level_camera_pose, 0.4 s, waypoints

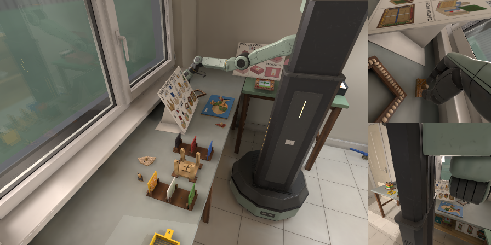R -39 744 1470, -30 93 21, -71 -8 -70, 11, tips 19 35 149, 20 78 150, 8 52 90, -13 48 79. Base. Camera 779, -1 59 81, 100 2 0
R490686617470593521429492430011t500500500i500500500m500500500r500500500 B500500500

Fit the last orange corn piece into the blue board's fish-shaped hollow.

R490687617469593521429492430011
